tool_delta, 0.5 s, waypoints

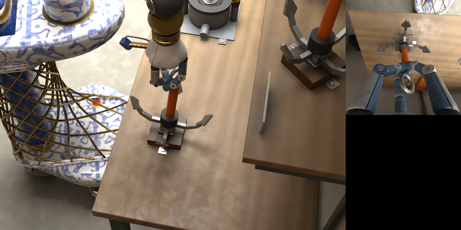R -13 907 743, 0 100 -1, 63 1 77, 1, tips 0 0 141, 6 10 146, -7 -12 142. Base. Camera 1127, 0 81 58, 100 0 0

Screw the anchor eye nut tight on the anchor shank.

R500501500500500519499t500503498i486487489m515506494 B500500500
